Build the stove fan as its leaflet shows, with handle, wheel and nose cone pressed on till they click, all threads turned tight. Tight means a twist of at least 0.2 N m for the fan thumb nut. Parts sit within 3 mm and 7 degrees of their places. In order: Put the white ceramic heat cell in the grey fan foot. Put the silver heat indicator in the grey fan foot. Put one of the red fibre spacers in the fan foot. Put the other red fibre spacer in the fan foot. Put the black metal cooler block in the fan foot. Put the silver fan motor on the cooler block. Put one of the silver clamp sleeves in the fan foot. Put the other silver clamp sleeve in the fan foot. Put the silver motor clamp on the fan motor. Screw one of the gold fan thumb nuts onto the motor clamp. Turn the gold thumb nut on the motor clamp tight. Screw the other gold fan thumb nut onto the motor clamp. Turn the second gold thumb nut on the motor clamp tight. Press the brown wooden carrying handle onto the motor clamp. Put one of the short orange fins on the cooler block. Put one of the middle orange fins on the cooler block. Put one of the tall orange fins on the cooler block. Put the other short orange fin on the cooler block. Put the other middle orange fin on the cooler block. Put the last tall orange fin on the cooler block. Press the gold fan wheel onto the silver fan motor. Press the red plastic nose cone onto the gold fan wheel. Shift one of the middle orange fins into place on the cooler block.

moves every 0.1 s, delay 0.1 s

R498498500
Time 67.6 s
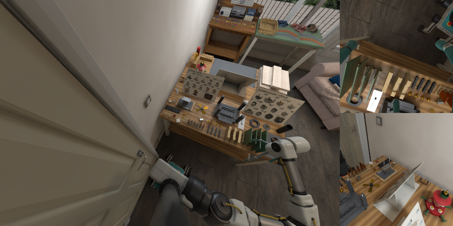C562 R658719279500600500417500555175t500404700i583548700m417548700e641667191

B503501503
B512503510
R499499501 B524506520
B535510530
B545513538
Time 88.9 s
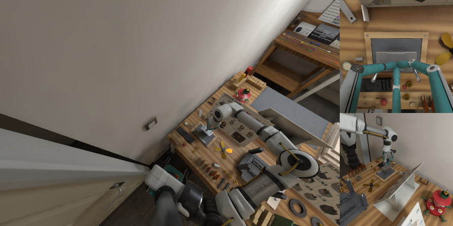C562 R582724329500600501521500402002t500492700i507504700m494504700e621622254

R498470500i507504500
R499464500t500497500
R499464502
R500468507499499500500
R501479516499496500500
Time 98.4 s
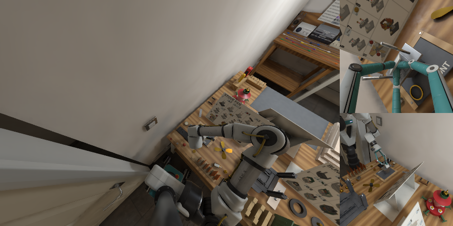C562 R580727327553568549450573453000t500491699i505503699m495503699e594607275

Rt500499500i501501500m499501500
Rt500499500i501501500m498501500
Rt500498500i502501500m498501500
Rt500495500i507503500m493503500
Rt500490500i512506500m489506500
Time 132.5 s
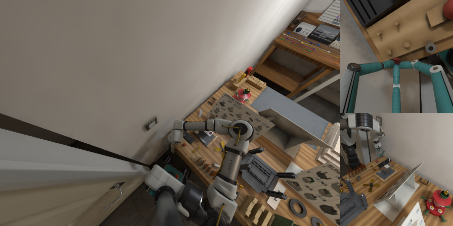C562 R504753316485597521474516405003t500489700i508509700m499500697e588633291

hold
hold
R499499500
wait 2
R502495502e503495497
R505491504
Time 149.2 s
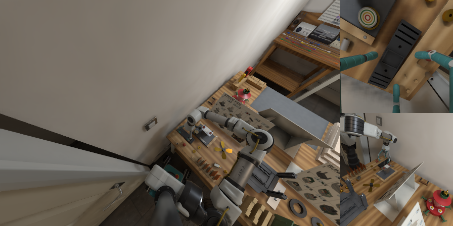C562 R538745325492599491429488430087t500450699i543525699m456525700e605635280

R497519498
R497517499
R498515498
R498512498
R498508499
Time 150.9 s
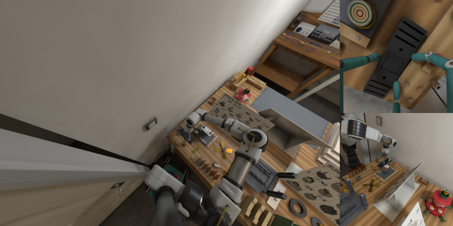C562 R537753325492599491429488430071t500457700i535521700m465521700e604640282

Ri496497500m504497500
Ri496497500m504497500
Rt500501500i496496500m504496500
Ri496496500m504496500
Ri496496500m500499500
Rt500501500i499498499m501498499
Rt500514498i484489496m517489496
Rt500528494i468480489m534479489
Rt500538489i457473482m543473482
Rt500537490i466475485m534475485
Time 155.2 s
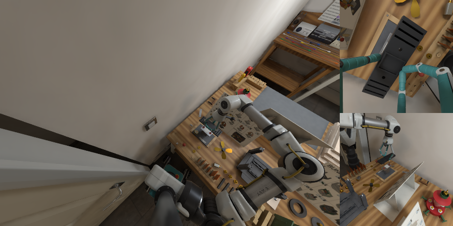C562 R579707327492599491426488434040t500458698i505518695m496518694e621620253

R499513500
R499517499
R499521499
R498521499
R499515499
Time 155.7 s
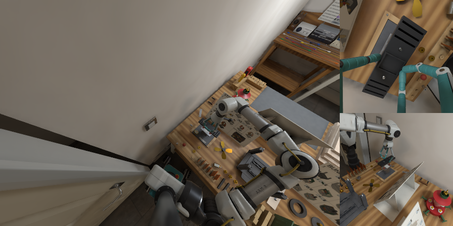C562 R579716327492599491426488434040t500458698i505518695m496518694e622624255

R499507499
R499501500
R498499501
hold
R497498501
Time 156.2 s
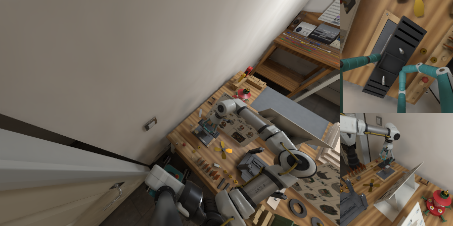C562 R579717327492599491426488434040t500458698i505518695m496518694e622625255

R497498499
R497498498
R498499498
R499501499
R499508499
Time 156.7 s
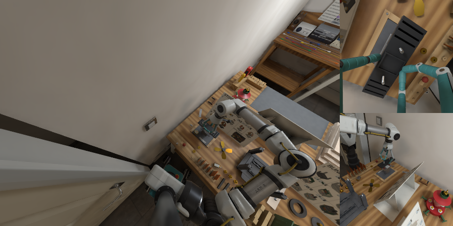C562 R579718327493599491426488434040t500458698i505518695m496518694e622625255

R499516500
R499521500
R499521500
R499517500
R498511499
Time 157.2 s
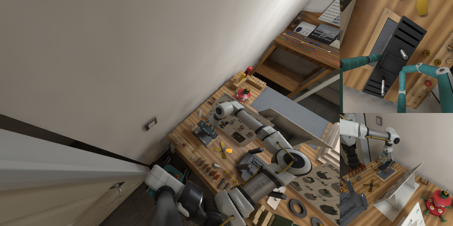C562 R579726327492599491426488434040t500458698i505518695m496518695e623629257

R498505500
hold
R499499500
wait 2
R499500500t500536491i482483490m517483490
R499500500500501500500t500520497i501494499m499494499
Rt500500501i524508504m476508504
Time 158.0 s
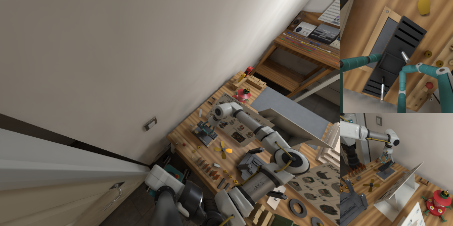C562 R579727327492599491426488434040t500459698i504519694m496519694e623630257

Rt500492501i533512505m466512505
Rt500491501i536513504m463513504
Rt500492500i523501501m475501501
Rt500498500i508495500m492495500
Rt500501500i500494500m500494500
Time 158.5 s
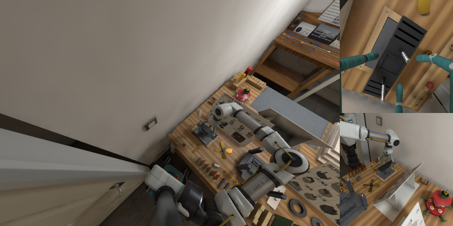C562 R579728327492599491426488434091t500450699i544528699m455528699e623630257

hold
Rm502499500
R499497499
R499494500
R499490500
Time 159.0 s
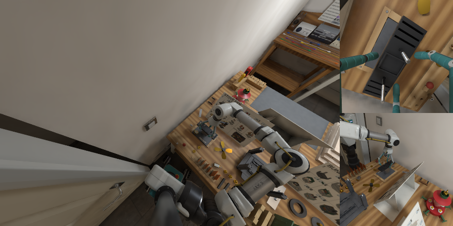C562 R579727327492599491426488434085t500451699i542525699m457525699e623630257

R499486501
R500483501e499492497
R500481501e499492497
R500484501e499494498
R499490500e500497498
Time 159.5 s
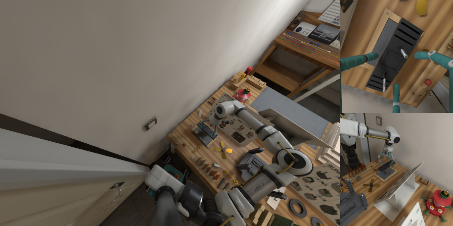C562 R580721328492599491426488434085t500451699i542525699m457525699e623627256

hold
hold
hold
hold
R500488500t500503500i498498500m503499500
R501476498500498500500t500508500i493496500m507496500
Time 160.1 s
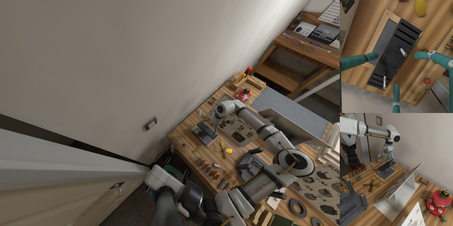C562 R580719327492599491426488434082t500453699i541524699m459524699e622626256

R504463491501493500500t500512500i490494500m510494500
R507459480502486501500t500512500i490494500m510494500
R510463466503476501500t500501500i499499500m501499500
R513471453503468501500t500509498i488493498m512493498
R514484443504458501500t500503500i498499500m502499500e524502444
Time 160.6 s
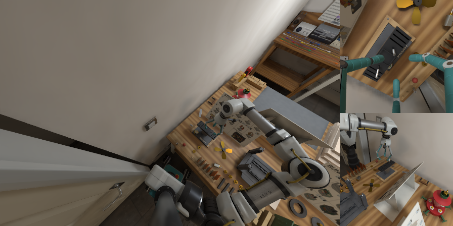C562 R583705318493599493443490419059t500464699i531518699m468518699e627621244

R515496436504451502500t500504500i496498500m504498500e526511438
R514507433505445502500t500507499i491495499m509495499e525518435
R513516432505442501500t500519495i476486493m524486493e523526434
R512524434504440500500t500502500i497498500m503498500e520530435
R511530437504439500500t500492503i510506503m490506503e515533436
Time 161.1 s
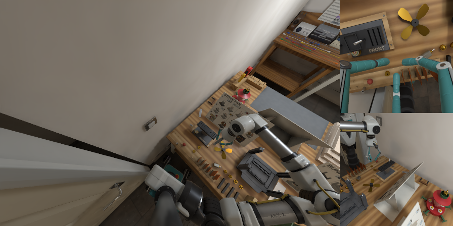C562 R590709292496600496516497401017t500481696i511506695m489506695e636628218

R510535441503440499500e511533438
R509540444503442499500t500495501e507536438
R508546449502447499500i502501500m498501500e504536442
R507552454502453499500e500535446
R505554464501462499500
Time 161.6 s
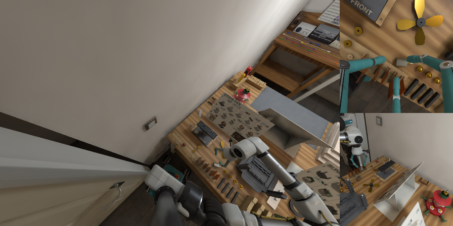C562 R594726270499600499582500442050t500469700i527516700m473516700e639642195

R503554473501472499500
R501545483500483499500
R500535491
R499520496
R499509499
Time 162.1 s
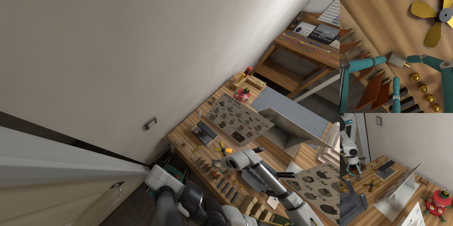C562 R595745263500600500594500465050t500469700i527516700m473516700e638650189

hold
hold
hold
R499507500501500500500
R499515500
R498519500
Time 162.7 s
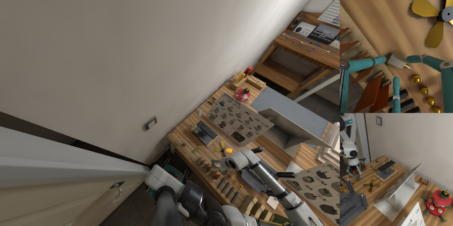C562 R595747263500600500594500465050t500469700i527516700m473516700e638651189

R498517500
R498514500
R499512500
R499508500
hold
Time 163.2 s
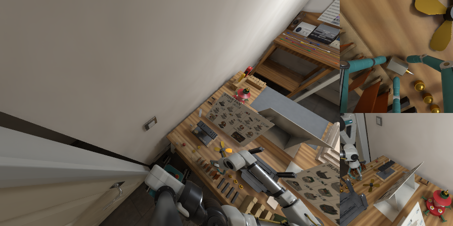C562 R595753263500600500594500465050t500469700i527516700m473516700e639653191

hold
Rt500503500i497499500m502499500
Rt500505500i495497500m504497500
Rt500505500m504497500
Rt500505500i496497500m504497500
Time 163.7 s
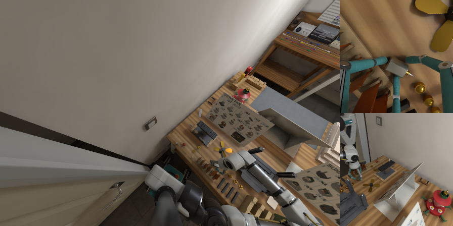C562 R595754263500600500594500465041t500473700i523513700m476513700e639653191

Rt500505500i495497500m505498500
Rt500505500m505498500
Rt500501500i499500500m501500500
Rt500505498i493496497m507496497
Rt500511496i486492495m514492495
Rt500514495i481490493m518489493
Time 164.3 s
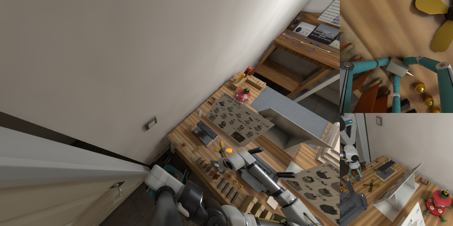C562 R595754263500600500594500465033t500478699i520511699m479511699e639653191

Rm518490494
Rt500511497
Rm518492495
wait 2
R498491500
R498482500
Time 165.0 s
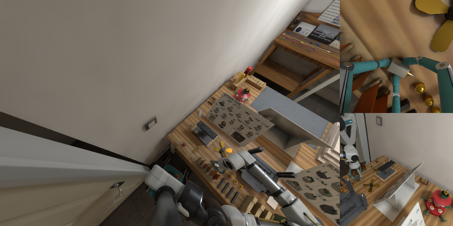C562 R595754263500600500594500465030t500480698i519511699m480511699e639653191

R497470501500501500500e498491490
R494460502500504500500e498488491
R488450506501511499500e498484498
R483444510501520499500t500509498i481491494m519492494e499480507
R478441517501529499500
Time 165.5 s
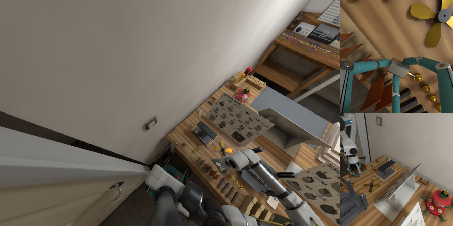C562 R593737265501600502589500455030t500480698i519511699m480511699e638647191

R475442523501536499500
R473446530502542499500
R474449536503546499500e496464544
R476454542503549500500e493465547
R478458548504551500500e489464549
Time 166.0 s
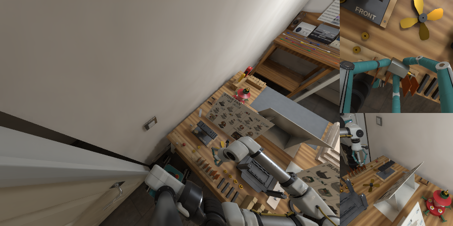C562 R583716278503600503549501413031t500480698i519511699m480511699e638633209

R481464553504552501500i481492494m519493494e486467549
R485470558505553501500e484471548
R490476561505552501500e483475546
R494483563505550501500e482480545
R498491564505547501500e482486544
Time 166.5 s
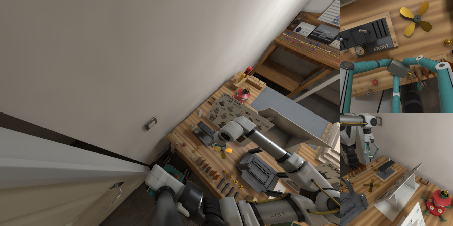C562 R579704301506600506478507403031t500480698i519511699m480511699e631620230

R501499564505544501500e482492543
R505509561505539501500e485500540
R507519556505533501500i480493494m520493494e487506537
R507529544504524501500
R505534531503515500500
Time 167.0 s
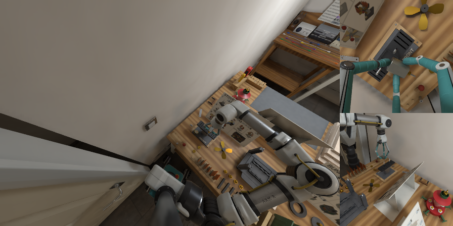C562 R582709325508599507431510428031t500480698i519511699m480512699e624619247

R503533518502508500500
R501527509
R499516503
hold
R499501499
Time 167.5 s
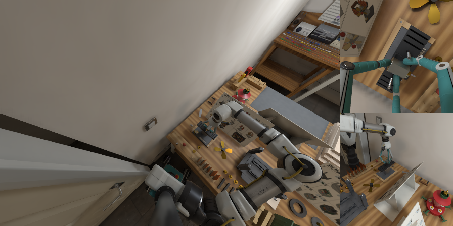C562 R583719330508599508426511433031t500481698i520511699m480512699e624624252

hold
R499499499
hold
R498501499500500501500
R497504498500501502500t500507498i479493493m520493493
R497507498500501503500
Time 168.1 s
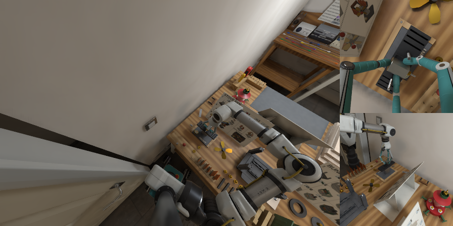C562 R583719330507599508426511433031t500481698i519511699m480512699e625625252

R498508499
R498507499
hold
R498502499
R497501498499500500500i480493494m520494494
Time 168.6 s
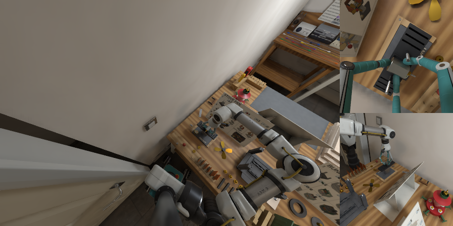C562 R582723329505600508425509434031t500480698i519512699m480512699e625627252

R497501498498500502500
R499501500496500504500
R500501502495500506500
R501502502494500507500
R501501502495500506500
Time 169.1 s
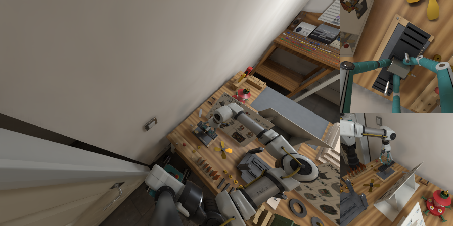C562 R582724329500600504425503434031t500480698i520512699m480512699e626630253

R500500501
Rt500506499i479494493
hold
hold
Rt500503499i489497497m510497497
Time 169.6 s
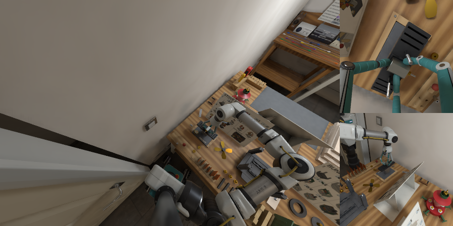C562 R582724329496600500425497434032t500480699i520512699m480512699e626631253

Rt500500499i500500501m501500500
Rt500499500i501500500m499501500
Rt500498500i501501500m499501500
Rt500498500i501501499m499501500
Rt500497500i502502500m498501500
Rt500494501i504502500m496502500
Ri503502500
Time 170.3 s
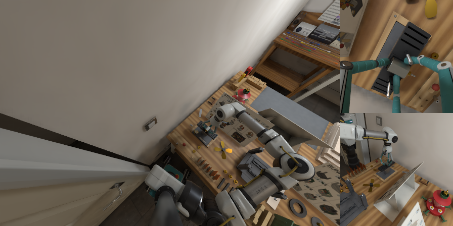C562 R582724329496600500425497434038t500476698i523513699m477514699e626631253

Rt500496501m498501500
Rt500498500
R499498500
R499495500
R499491500
R499486499
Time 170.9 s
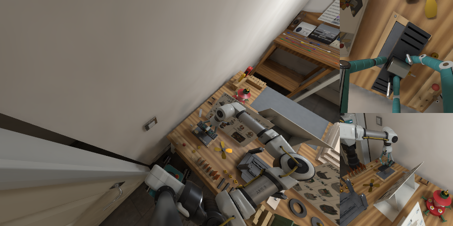C562 R582723330496600501425497434046t500471699i525515699m474515699e626631253

R499483499
R499482499
R499484499
hold
R499494500
